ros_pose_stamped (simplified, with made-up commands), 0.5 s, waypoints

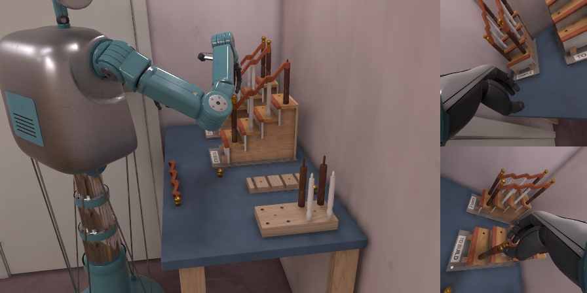R 470 -318 1185, 1 0 -100, 97 23 1, 18, tips 15 30 124, 24 64 125, 6 63 125. L 461 61 1061, 6 -2 -100, -96 26 -6, 25, tips 15 -27 124, 24 -66 125, 6 -67 125. Base. Camera -644 -1141 1597, 71 57 -42, 61 -79 -4
right_pose: {position: {x: 0.4701, y: -0.3176, z: 1.1854}, orientation: {x: 0.620, y: 0.784, z: 0.001, w: 0.003}}
right_gripper: {position: 0.0180}
right_thumb: {thumb_x: 0.0154, thumb_y: 0.0303, thumb_z: 0.1241}
right_index: {index_x: 0.0240, index_y: 0.0637, index_z: 0.1249}
right_middle: {middle_x: 0.0059, middle_y: 0.0630, middle_z: 0.1252}
left_pose: {position: {x: 0.4615, y: 0.0609, z: 1.0606}, orientation: {x: -0.609, y: 0.792, z: -0.026, w: 0.015}}
left_gripper: {position: 0.0246}
left_thumb: {thumb_x: 0.0150, thumb_y: -0.0268, thumb_z: 0.1241}
left_index: {index_x: 0.0237, index_y: -0.0663, index_z: 0.1253}
left_middle: {middle_x: 0.0065, middle_y: -0.0666, middle_z: 0.1254}
base: {forward: 0.0000, left: 0.0000, turn_left: 0.000}

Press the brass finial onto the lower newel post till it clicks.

right_pose: {position: {x: 0.4697, y: -0.3171, z: 1.1872}, orientation: {x: 0.620, y: 0.784, z: 0.001, w: 0.001}}
right_gripper: {position: 0.0056}
right_thumb: {thumb_x: 0.0156, thumb_y: 0.0359, thumb_z: 0.1241}
right_index: {index_x: 0.0240, index_y: 0.0572, index_z: 0.1249}
right_middle: {middle_x: 0.0067, middle_y: 0.0537, middle_z: 0.1252}
left_pose: {position: {x: 0.4610, y: 0.0613, z: 1.0608}, orientation: {x: -0.609, y: 0.792, z: -0.026, w: 0.015}}
left_gripper: {position: 0.0250}
left_thumb: {thumb_x: 0.0148, thumb_y: -0.0265, thumb_z: 0.1242}
left_index: {index_x: 0.0232, index_y: -0.0662, index_z: 0.1253}
left_middle: {middle_x: 0.0065, middle_y: -0.0667, middle_z: 0.1254}
base: {forward: 0.0000, left: -0.0001, turn_left: 0.000}
